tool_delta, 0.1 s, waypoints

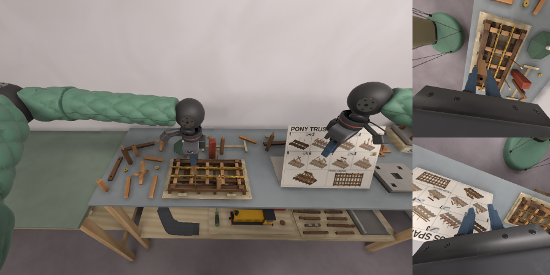R 436 433 386, 0 100 0, -85 0 -52, 30. L -49 479 385, 0 100 0, 2 0 100, 17. Base. Head 1 43. Camera 1596, 0 69 73, 100 0 0

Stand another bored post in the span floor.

R501499501500500500500 L498500514500500499483 B500500500 E499500
